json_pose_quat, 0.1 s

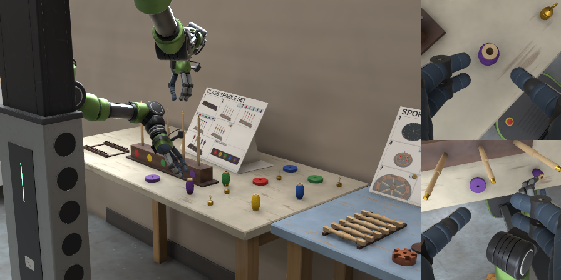R 586 196 307, -21 -11 -97, -12 -98 13, 41, tips 0 -30 146, 12 28 147, -12 29 147. L 442 39 80, 28 -45 -84, -81 -58 4, 41, tips 0 29 146, 12 -29 147, -12 -28 147. Base. Camera -931 -1408 740, 70 66 -26, 69 -73 0
{"right": {"position": [0.586, 0.196, 0.307], "rotation": [0.060, 0.991, -0.068, -0.100], "gripper": 0.041, "thumb": [0.000, -0.030, 0.146], "index": [0.012, 0.028, 0.147], "middle": [-0.012, 0.029, 0.147]}, "left": {"position": [0.442, 0.039, 0.080], "rotation": [0.144, 0.857, -0.434, 0.238], "gripper": 0.041, "thumb": [0.000, 0.029, 0.146], "index": [0.012, -0.029, 0.147], "middle": [-0.012, -0.028, 0.147]}, "base": [0.000, 0.000, 0.000]}

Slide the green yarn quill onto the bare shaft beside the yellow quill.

{"right": {"position": [0.609, 0.138, 0.288], "rotation": [0.069, 0.986, -0.068, -0.134], "thumb": [0.000, -0.029, 0.146], "index": [0.012, 0.029, 0.147]}, "left": {"position": [0.446, 0.031, 0.086], "rotation": [0.093, 0.886, -0.425, 0.161], "thumb": [0.000, 0.030, 0.146], "index": [0.012, -0.029, 0.146]}}
